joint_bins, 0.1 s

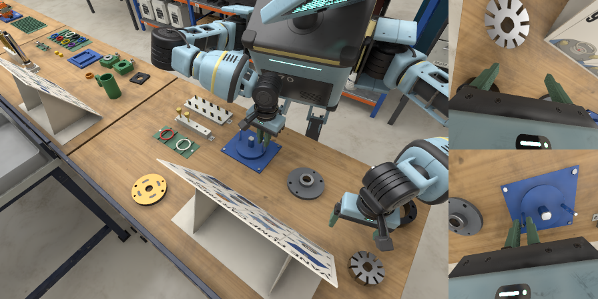R joints 139 17 -101 116 -77 77 -72, 386 -16 895, 0 0 -100, -21 -98 0, 14. L joints 122 49 -88 93 -90 92 -131, 560 296 879, 1 1 -100, 9 -100 -1, 95. Torso joints 340. Base. Camera 907 148 1522, -54 -33 -77, -45 89 -7

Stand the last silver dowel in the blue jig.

130 127 130 126 131 131 127 31 128 128 128 128 128 128 128 220 128 128 128 128
